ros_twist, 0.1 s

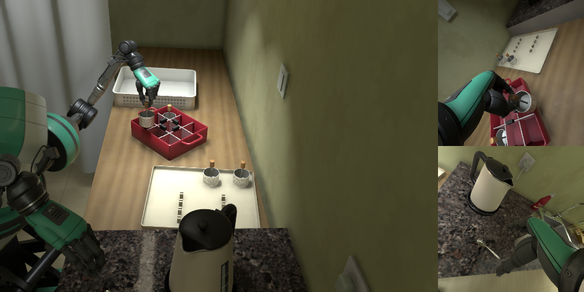R 500 -238 310, -1 0 -100, 100 0 -1, 96, tips 15 -12 123, 21 106 124, 4 106 125, -13 107 122, -28 104 102. L 280 563 207, 2 -1 -100, -94 35 -2, 5, tips 15 -33 124, 16 -61 125, 6 -45 63, -10 -42 56, -22 -41 51. Base. Camera 880 -678 960, -19 80 -56, 96 28 8

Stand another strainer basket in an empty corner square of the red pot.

right_twist: {linear: {x: 0.000, y: 0.000, z: 0.000}, angular: {x: 0.00, y: 0.00, z: 0.00}}
right_gripper: {position: 0.096}
right_thumb: {thumb_x: 0.000, thumb_y: 0.000, thumb_z: 0.000}
right_index: {index_x: 0.000, index_y: 0.000, index_z: 0.000}
right_middle: {middle_x: 0.000, middle_y: 0.000, middle_z: 0.000}
right_ring: {ring_x: 0.000, ring_y: 0.000, ring_z: 0.000}
right_little: {little_x: 0.000, little_y: 0.000, little_z: 0.000}
left_twist: {linear: {x: -0.112, y: 0.152, z: -0.040}, angular: {x: 0.00, y: 0.00, z: 0.00}}
left_gripper: {position: 0.000}
left_thumb: {thumb_x: 0.000, thumb_y: 0.000, thumb_z: 0.000}
left_index: {index_x: 0.000, index_y: 0.000, index_z: 0.000}
left_middle: {middle_x: 0.000, middle_y: 0.000, middle_z: 0.000}
left_ring: {ring_x: 0.000, ring_y: 0.000, ring_z: 0.000}
left_little: {little_x: 0.000, little_y: 0.000, little_z: 0.000}
cmd_vel: {linear: {x: 0.000, y: 0.000}, angular: {z: 0.00}}
